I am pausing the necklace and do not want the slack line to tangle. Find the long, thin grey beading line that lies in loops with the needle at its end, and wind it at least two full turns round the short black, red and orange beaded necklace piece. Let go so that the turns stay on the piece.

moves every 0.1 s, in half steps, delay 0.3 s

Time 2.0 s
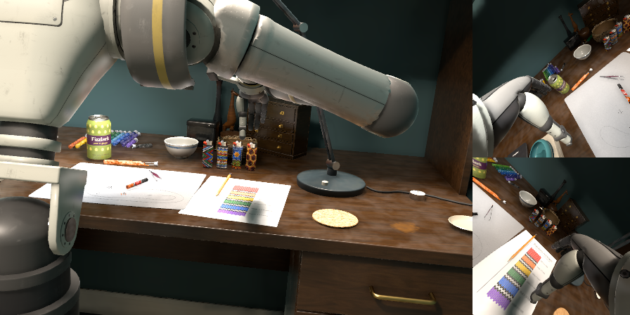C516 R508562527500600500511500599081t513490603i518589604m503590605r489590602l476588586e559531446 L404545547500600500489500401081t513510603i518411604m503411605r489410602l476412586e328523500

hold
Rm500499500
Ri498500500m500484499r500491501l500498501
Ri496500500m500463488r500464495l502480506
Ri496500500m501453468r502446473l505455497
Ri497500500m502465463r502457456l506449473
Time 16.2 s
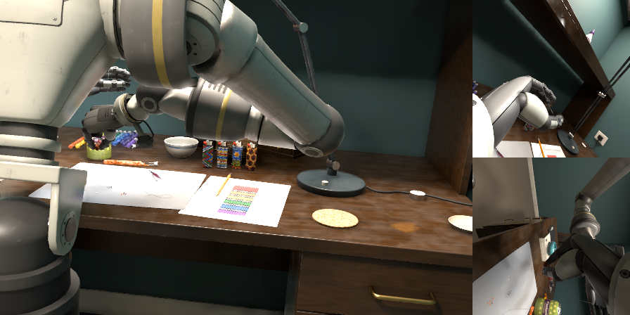C516 R426573513478575562403487481000t512530605i513547606m505538552r492536547l482535543e534550476 L437541543600503494493528404030t513482604i518440606m503439605r490439602l477437592e325544484

R529566545 L498508500501500496500
R557548532 L498508500501500494500
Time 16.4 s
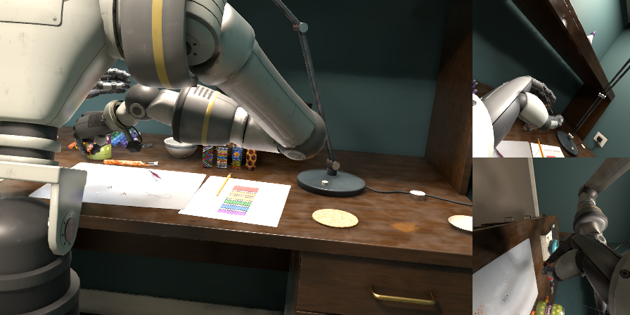C516 R423579521478575562403487481000t512530605i513547606m505538552r492536547l482535543e530551479 L437542543600501494494527404030t513482604i518440606m503439605r490439602l477437592e326544484

R577526528 L500508500
R580506528e554438494 L498510498499500496500
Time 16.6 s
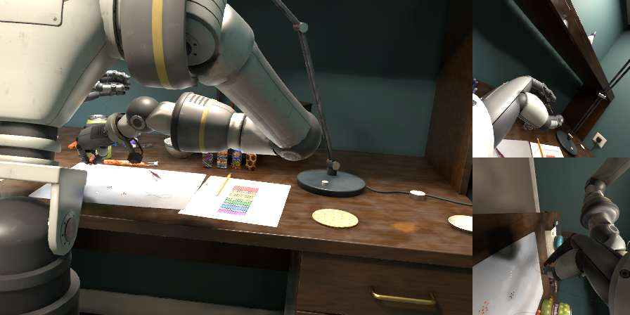C516 R424585525477575562403487481000t512530605i513547606m505538552r492536547l482535543e530552479 L436543543600500494494527404030t513482604i518440606m503439605r490439602l477437592e326544484

R571478521e550432497 L496508501
R554454508e544436494 L498510500
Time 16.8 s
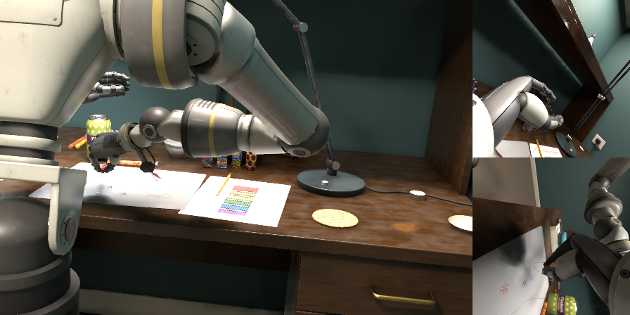C516 R433590529477575562403487481000t512530605i513547606m505538552r492536547l482535543e536547477 L436544543600498494495528404030t513482604i518440606m503439605r490439602l477437592e326544485

R530432484e536452487 L498510500
R509422460e529470480 L498510500
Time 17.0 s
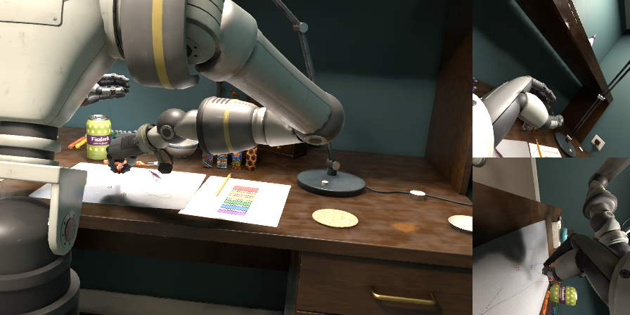C516 R439589531477575562403487481000t512530605i513547606m505538552r492536547l482535543e539543477 L436544543600497494495528404030t513482604i518440606m503439605r490439602l477437592e326544485

R497430438e523488473 L498510500
R490448423e517504470 L498510500
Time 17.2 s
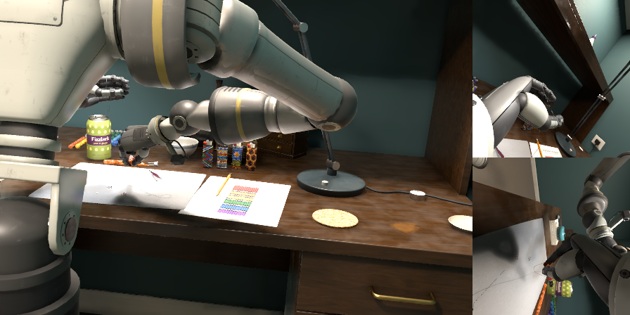C516 R445581530477575562403486481000t512530605i513547606m505538552r492536547l482535543e545534476 L436546543600497494495528404030t513482604i518440606m503439605r490439602l477437592e326544485

R466470417 L498510500
R441486425 L498510500
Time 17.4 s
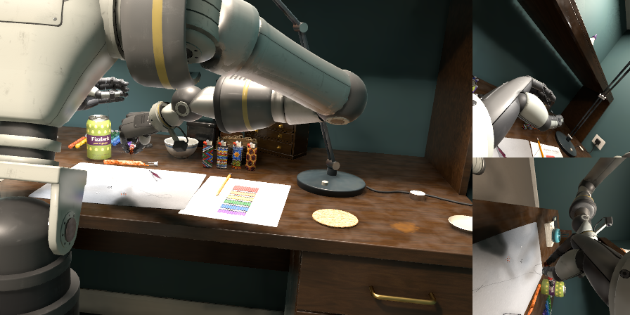C516 R445575526477575562403487481000t512530605i513547606m505538552r492536547l482535543e547533474 L436547544600497494495528404030t513482604i518440606m503439605r490439602l477437592e326544485

R417504460 L496510501
R409518501 L498510500
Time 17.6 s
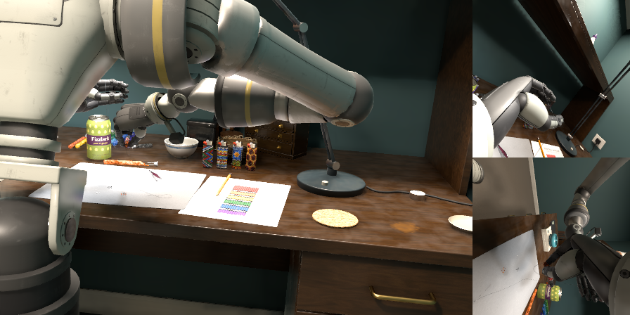C516 R443570517477575562403487481000t512530605i513547606m505538552r492536547l482535543e549533471 L436548543600497494495528404030t513482604i518440606m503439605r490439602l477437592e326544485

R422532539 L498510502
R445544563 L498510500
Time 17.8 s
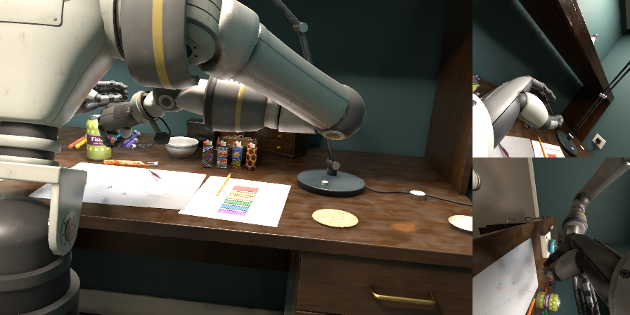C516 R433570510477575562403487481000t512530605i513547606m505538552r492536547l482535543e542543473 L435549543600497494495528404030t513482604i518440606m503439605r490439602l477437592e326544485

R472560570 L498508500
R497572562 L498510500
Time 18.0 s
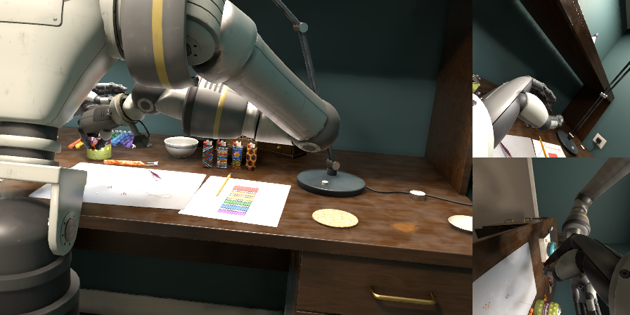C516 R424573513478575562403487481000t512530605i513547606m505538552r492536547l482535543e533548479 L435550544600497494495528404030t513482604i518440606m503439605r490439602l477437592e326544485

R531566545 L498510500
R557550532 L498510500
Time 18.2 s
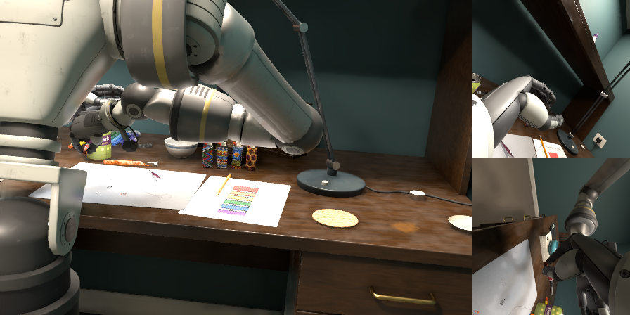C516 R421577519477575562403487481000t512530605i513547606m505538552r492536547l482535543e530549481 L435551544600497494495528404030t513482604i518440606m503439605r490439602l477437592e326544485

R577528528 L498508500
R580508528 L498510498
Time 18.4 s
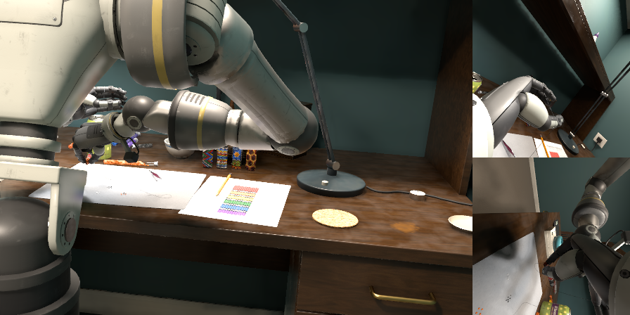C516 R423587526477575562403487481000t512530605i513547606m505538552r492536547l482535543e529550482 L434552544600497494495528404030t513482604i518440606m503439605r490439602l477437592e326544485

R571478521 L498510498
R554452508 L498510500
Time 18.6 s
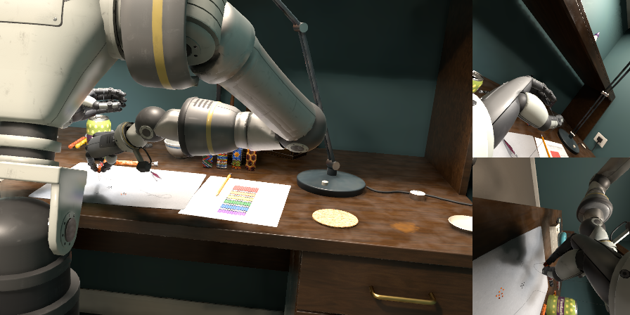C516 R429590528477575562403487481000t512530605i513547606m505538552r492536547l482535543e532548481 L434553544600497494495528404030t513482604i518440606m503439605r490439602l477437592e326544485

R530432484e537448489 L498510500
R509422460e529466482 L498510500
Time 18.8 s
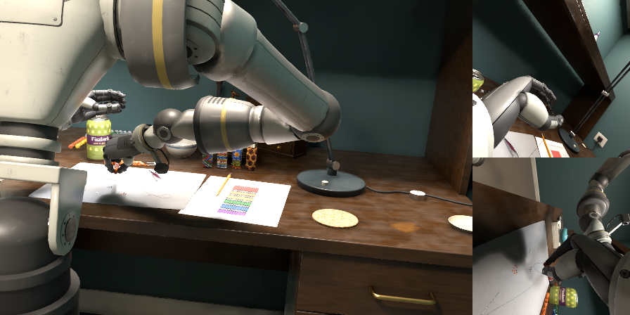C516 R437590531477575562403487481000t512530605i513547606m505538552r492536547l482535543e538542479 L434554544600497494495528404030t513482604i518440606m503439605r490439602l477437592e326544485

R497430438e523486473 L498510500
R490446423e517504472 L498510500
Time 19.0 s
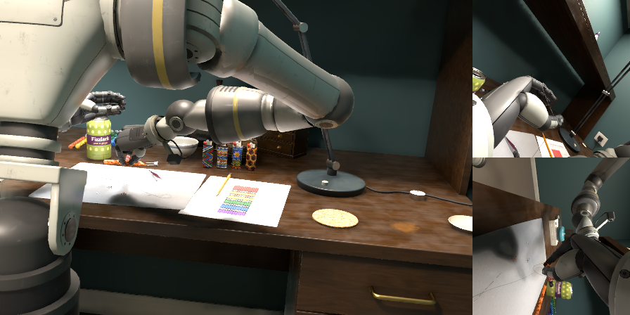C516 R442583532477575562403487481000t512530605i513547606m505538552r492536547l482535543e542536479 L434555544600497494495528404030t513482604i518440606m503439605r490439602l477437592e326544485

R467468419e495532485 L498510500
R442488427e469558506 L498510500
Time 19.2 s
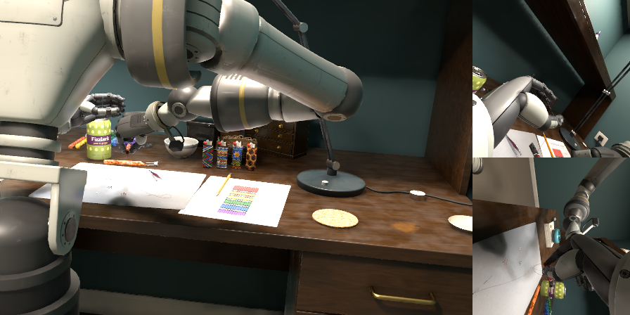C516 R442573524477575562403487481000t512530605i513547606m505538552r492536547l482535543e547531475 L434556544600497494495528404030t513482604i518440606m503439605r490439602l477437592e326544485

R417504460e437570532 L498510500
R410520496e419566548 L498510500
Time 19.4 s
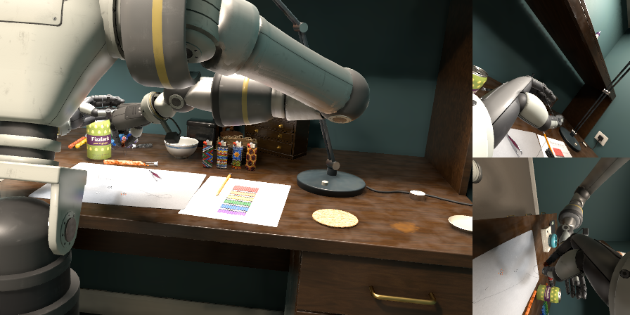C516 R441570517477575562403487481000t512530605i513547606m505538552r492536547l482535543e548532474 L433557544600497494495528404030t513482604i518440606m503439605r490439602l477437592e326544485

R429546532e430548538 L498510502
R457570551e453532521 L498510500
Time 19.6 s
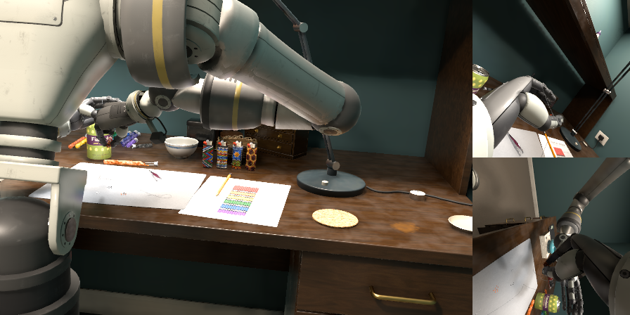C516 R431570510477575562403487481000t512530605i513547606m505538552r492536547l482535543e540542476 L433559544600497494495528404030t513482604i518440606m503439605r490439602l477437592e327545485

R477576563e468518516 L498508500
R490568567e479506516 L498510500
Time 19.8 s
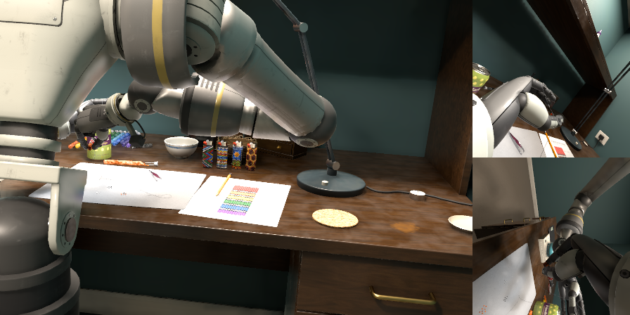C516 R424572511477575562403486481000t512530605i513547606m505538552r492536547l482535543e536545479 L433559544600497494495528404030t513482604i518440606m503439605r490439602l477437592e327545485

R521548557e503488507 L496510501
R552530539e532470496 L498508498
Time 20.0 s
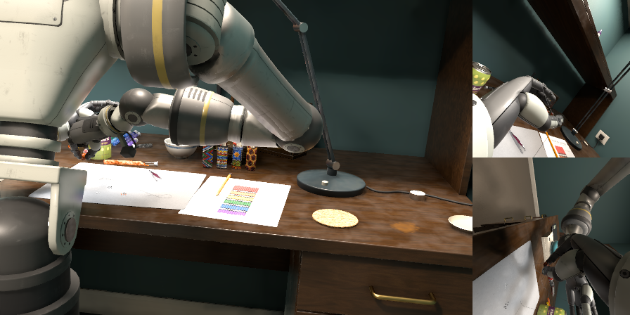C516 R420582519477575562403487481000t512530605i513547606m505538552r492536547l482535543e529549482 L433560544600497494495528404030t513482604i518440606m503439605r490439602l477437592e327545485

R575512531e551454489 L500504498
R583500529e555442490
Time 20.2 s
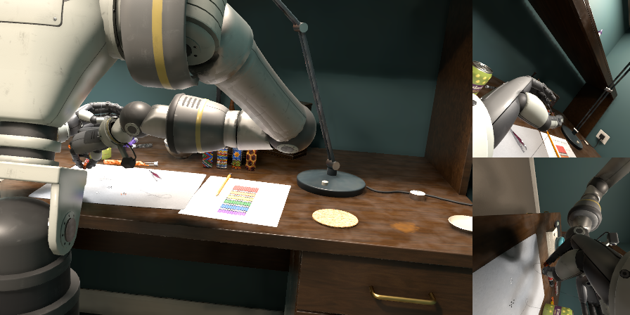C516 R420587525477575562403487481000t512530605i513547606m505538552r492536547l482535543e528549483 L433561544600497494495528404030t513482604i518440606m503439605r490439602l477437592e327545485

R580494524e553438488
R568492516e543446490
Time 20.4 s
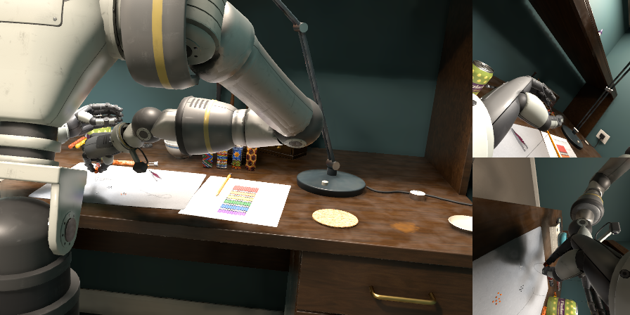C516 R427590528477575562403487481000t512530605i513547606m505538552r492536547l482535543e531546483 L432562544600497494495528404030t513482604i518440606m503439605r490439602l477437592e327545485

R540494507e523466494 L500500500
Re508488499
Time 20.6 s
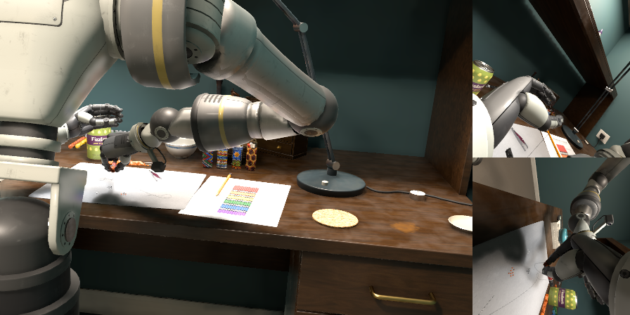C516 R436589532477575562403487481000t512530605i513547606m505538552r492536547l482535543e536540482 L432562544600497494495528404030t513482604i518440606m503439605r490439602l477437592e327545485

hold
hold
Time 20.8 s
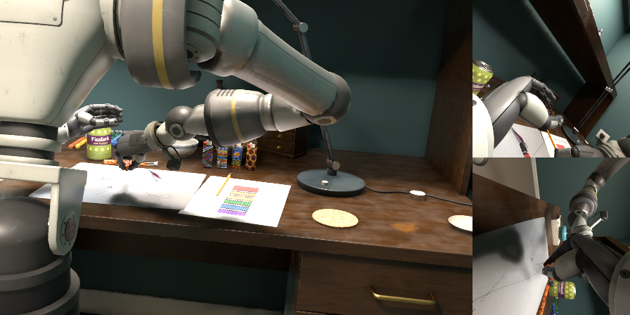C516 R442588533477575562403486481000t512530605i513547606m505538552r492536547l482535543e541534481 L432562544600497494495528404030t513482604i518440606m503439605r490439602l477437592e327545485

hold
R500500500
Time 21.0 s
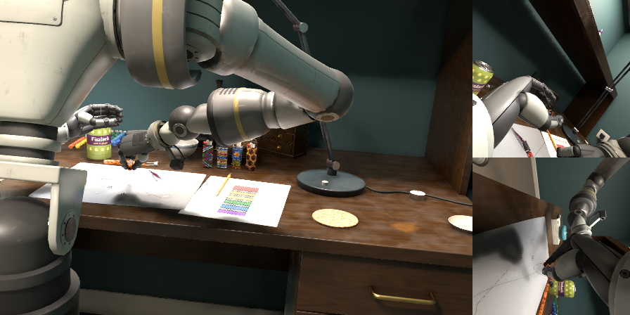C516 R443588533477575562403487481000t512530605i513547606m505538552r492536547l482535543e542533481 L432562544600497494495528404030t513482604i518440606m503439605r490439602l477437592e327545485

R500502500
hold
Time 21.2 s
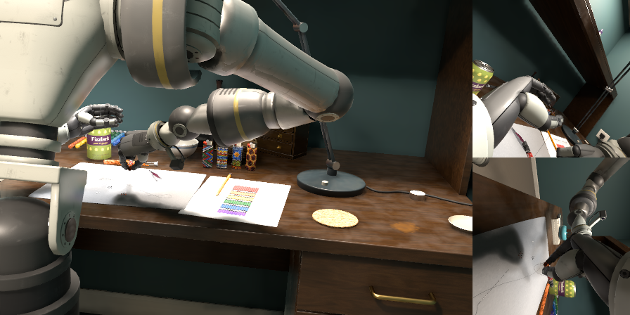C516 R443588533477575562403487481000t512530605i513547606m505538552r492536547l482535543e542533481 L432562544600497494495528404030t513482604i518440606m503439605r490439602l477437592e327545485

hold
hold
hold
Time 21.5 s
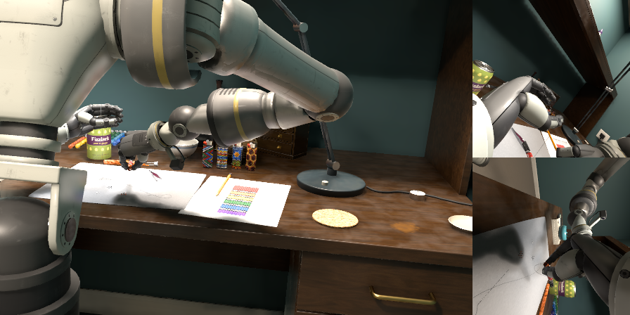C516 R443589533477575562403487481000t512530605i513547606m505538552r492536547l482535543e542533481 L432562544600497494495528404030t513482604i518440606m503439605r490439602l477437592e327545485

R500502502 L498508502501500516500t500504501i500496500m500497500r500497500l500497500
R501504504 L496518503500500533500t500506501i500494500m500494500r500494500l500494500
R501506506500502500500 L490528502499500539500t500506500
R501510508500504500500 L488538502499500539500
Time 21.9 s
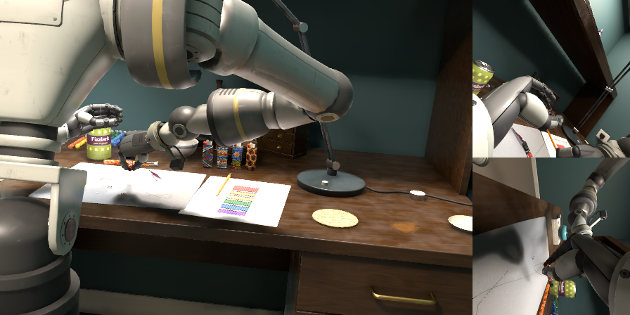C516 R443589533477575562403487481000t512530605i513547606m505538552r492536547l482535543e542533481 L432562544600497494495528404030t513482604i518440606m503439605r490439602l477437592e327545485

R499514508500508498500 L486544503499500541500
R498516509500512498500 L487546505501500540500
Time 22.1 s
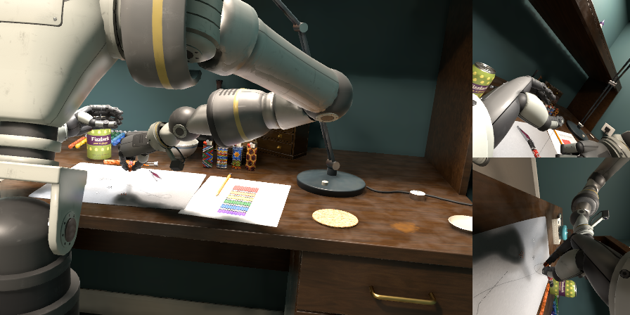C516 R443589534477575562403487481000t512530605i513547606m505538552r492536547l482535543e542533481 L432565544599512494491527404038t513486605i518435606m503435606r490435602l477433592e325543484

R497518507498516498500 L488546502501500538500
R497520507498520498500 L491544504499500539500
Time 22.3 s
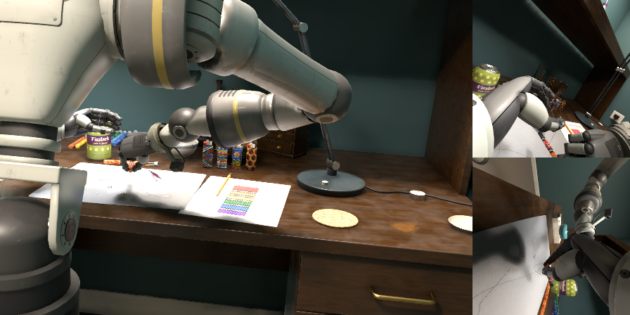C516 R443590534478575562403487482000t512530605i513547606m505538552r492536547l482535543e542534481 L431569544597523494488525404041t513488604i518434606m503434606r490433602l477431592e324543484

R495520505497522496500 L491542504499500541500
R495520505495522495500 L493538505499500541500
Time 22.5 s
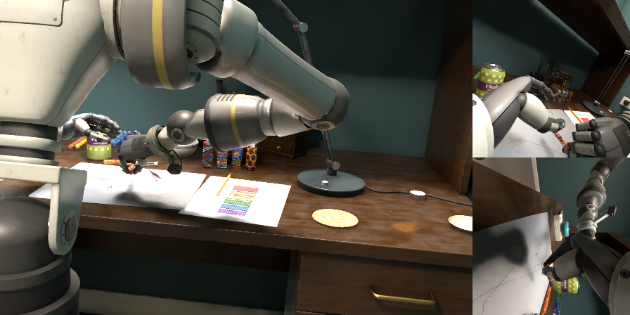C516 R443592535483576563402487488000t512530605i513547606m505538552r492536547l482535543e540540478 L429576545591540494484523404042t513488604i518434606m503433606r490433602l477431592e324547479

R495520505493520493500 L495532505499500539500
R495520505493518493500 L497526505499500539500
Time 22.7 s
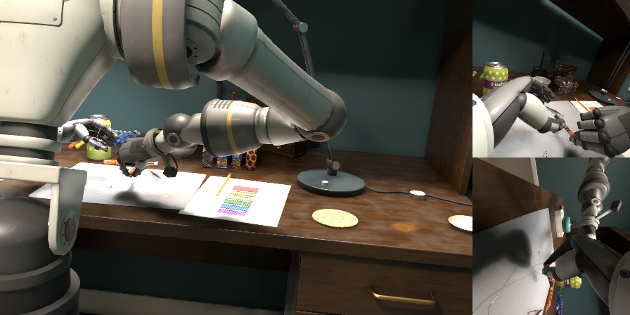C516 R443595536488577563401488496000t512530605i513547606m505538552r492536547l482535543e538546476 L427581545585553494481520404042t513488604i518434606m503433606r490433602l477431592e327553476

R495518505493514493500 L497520507501498540500
R497516507491510494500 L497516507501498540500
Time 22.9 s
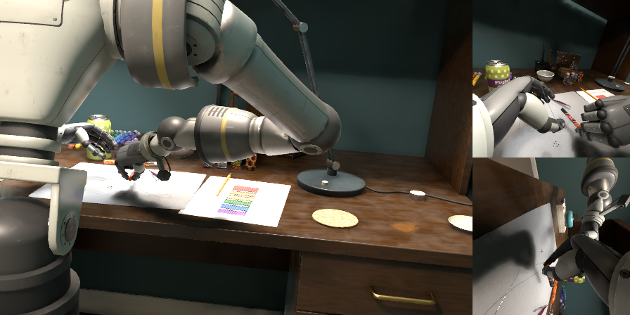C516 R442597537495578562401490504000t512530605i513547606m505538552r492536547l482535543e535550475 L427585546576565494478517404042t513488604i518434606m503433606r490433602l477431592e329555475

R497512507491506494500 L497512507499500541500
R497510507493502493500 L498510509499500541500e521494537
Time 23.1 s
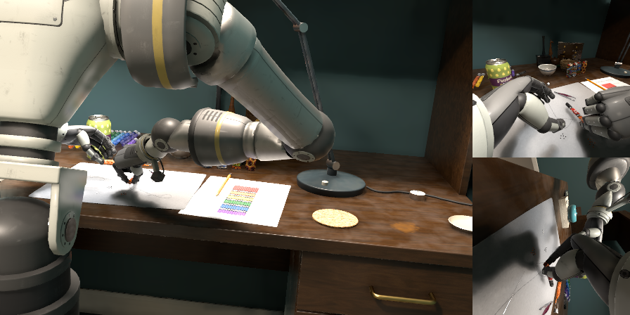C516 R442598537499580560401492509000t512530605i513547606m505538552r492536547l482535543e534551475 L426588546568573493476514404042t513488604i518434606m503433606r490433602l477431592e330556476

R499508506493500495500 L499508506499500539500
R501506506495500497500 L499506504499500539500
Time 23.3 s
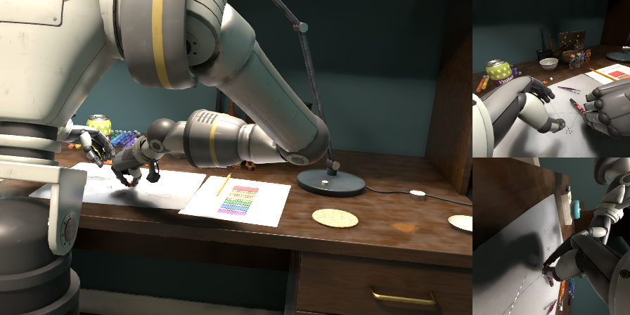C516 R442600537503582558401495513000t512530605i513547606m505538552r492536547l482535543e532552475 L425590547557582494475511404042t513488604i518434606m503433606r490433602l477431592e332557478

R500504502498500498500 L498504502499500541500
R500502500498500498500 L496502503499502541500
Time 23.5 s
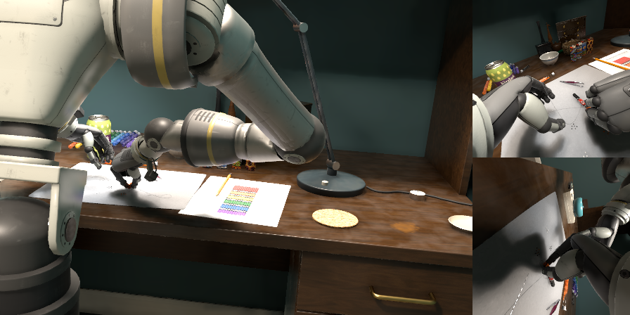C516 R442602538506583555401498514000t512530605i513547606m505538552r492536547l482535543e531552478 L424591548540591494473506404042t513488604i518434606m503433606r490433602l477431592e336556483

R500502500 L496500503499502539500
L496500503499500537500
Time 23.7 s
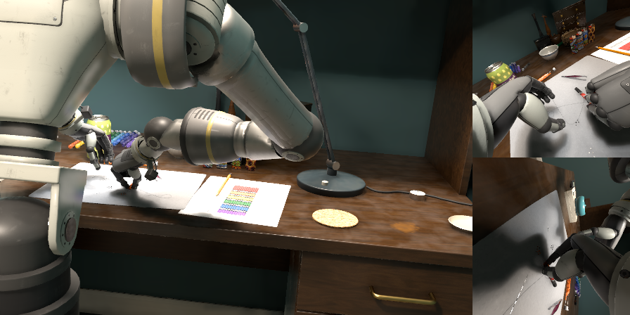C516 R442602539507584554401499514000t512530605i513547606m505538552r492536547l482535543e530552478 L424592548530595494473502404042t513488604i518434606m503433606r490433602l477431592e337556485

L498500500500500524500
hold
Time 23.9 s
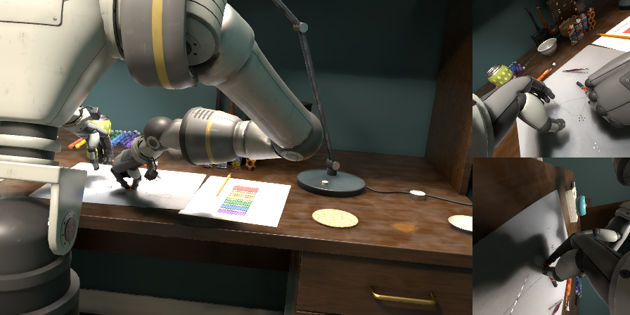C516 R442602539507584553401500514000t512530605i513547606m505538552r492536547l482535543e530551479 L423592548516599494473498404042t513488604i518434606m503433606r490433602l477431592e341556489

hold
hold
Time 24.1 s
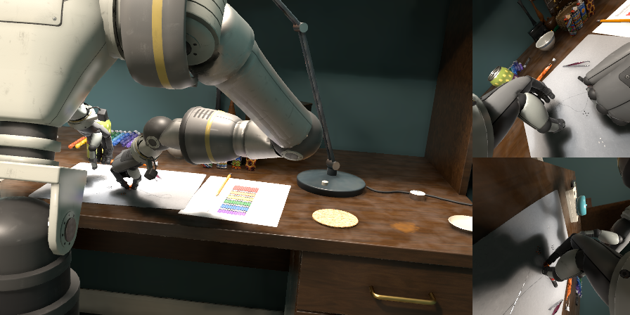C516 R442602539508585553401500514000t512530605i513547606m505538552r492536547l482535543e530551479 L422592549502600493473494404042t513488604i518434606m503433606r490433602l477431592e344555493

hold
hold
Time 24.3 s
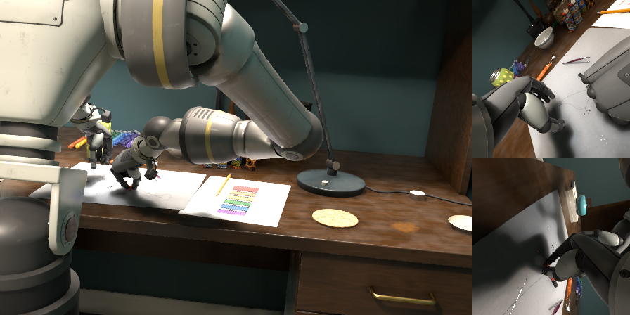C516 R442602539508585553401500514000t512530605i513547606m505538552r492536547l482535543e530551479 L422592549498600494473493404042t513488604i518434606m503433606r490433602l477431592e345555494

hold
Rt501505498i501494497m500500502r500500501l500500501
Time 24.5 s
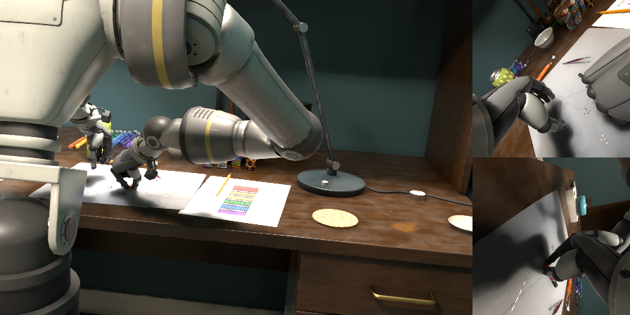C516 R442602539508585553401500514000t512530605i513547606m505538552r492536547l482535543e530551479 L422592549498600494473493404042t513488604i518434606m503433606r490433602l477431592e345555494

Rt501492500i500508500m500499506r500499503l500499503
Rt500484500i499517499r500499505l500499504
Rt500483500i499519500m500499507r500499504
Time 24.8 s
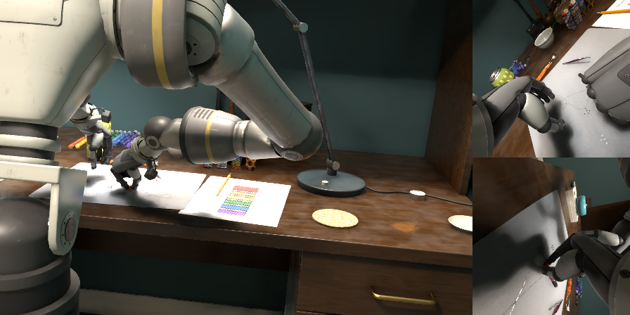C516 R442602539508585553401500514000t512530605i513547606m505538552r492536547l482535543e530551479 L422592549498600494473493404042t513488604i518434606m503433606r490433602l477431592e345555494

Rt500485499i499519499
Rt501490499i500513499m500499503r500500502l500500501
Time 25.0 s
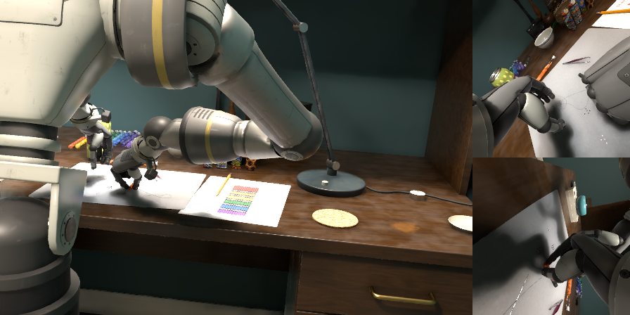C516 R442602539508585553401500514007t512524605i513551605m505537557r492535550l482534546e530551479 L422592549498600494473493404042t513488604i518434606m503433606r490433602l477431592e345555494

Rt501493499i500509499m500500502l500500501
Rt501500500i500500501r500499503l501499503
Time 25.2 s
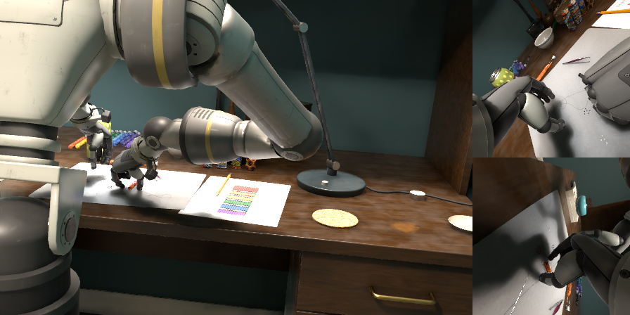C516 R442602539508585553401500514021t512515605i513562605m505537560r492534552l482534547e530551479 L422592549498600494473493404042t513488604i518434606m503433606r490433602l477431592e345555494

Rt500504501i500498501
R500498502t500510500i500492500m500500499r500500501l501500501
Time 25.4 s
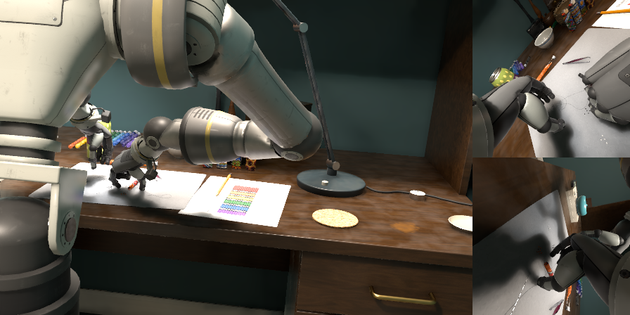C516 R442602539508585553401500514032t513509604i513571604m505536562r492534553l481534548e530552479 L422592549498600494473493404042t513488604i518434606m503433606r490433602l477431592e345555494

R500496502t500514499i501489499m500500497r500500498l500500498 L498498498
R500492500i501490499l501500498 L495496497
